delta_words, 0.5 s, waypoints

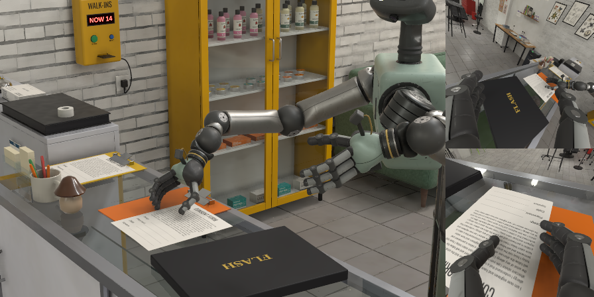R -154 767 1893, -46 58 -67, -86 -9 50, 70, tips 0 -45 145, 23 43 147, 0 43 147, -23 43 147. L 183 496 1463, -92 29 24, 15 -31 94, 125, tips 0 72 145, 23 -70 147, 0 -70 147, -23 -70 147. Camera 798, 0 30 95, 100 1 0

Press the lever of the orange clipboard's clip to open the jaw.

R right 41 up 1 near 48 ccw 3 tipright 1 open 1t500500500i500500500m500500500r500493500 L near 1 tipaway 0 close 34t500485500i500521500m500521500r500521500
